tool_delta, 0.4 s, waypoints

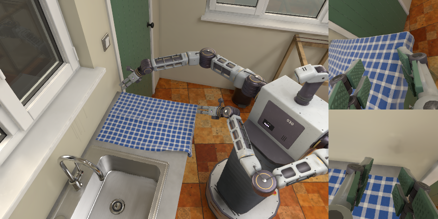R -272 1049 1163, -72 70 2, 29 28 92, 44. L 263 1073 948, -53 59 62, 85 43 32, 56. Camera 2090, 1 75 66, 100 -1 0

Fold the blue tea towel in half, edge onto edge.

R467414518491496485500 L470458487506476454500
